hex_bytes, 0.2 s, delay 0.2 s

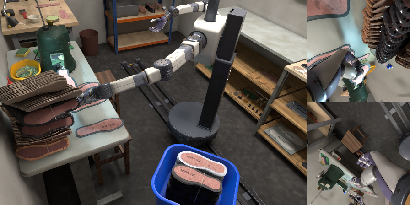R 22 781 1878, -85 -2 -52, -9 99 11, 47, tips 15 16 124, 21 78 126, 4 78 126, -13 78 122, -28 80 109. L -394 804 982, -89 -12 44, 16 -99 5, 0, tips 16 -35 124, 21 -50 125, 5 -48 126, -13 -47 122, -28 -49 109. Base. Camera 1706, 4 65 76, 100 -6 0

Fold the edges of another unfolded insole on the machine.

80080080080080080082A8008008008008008008008008008008008008008008007F6808810800800800FF7800800800800800800800800800800800800800800800800800800
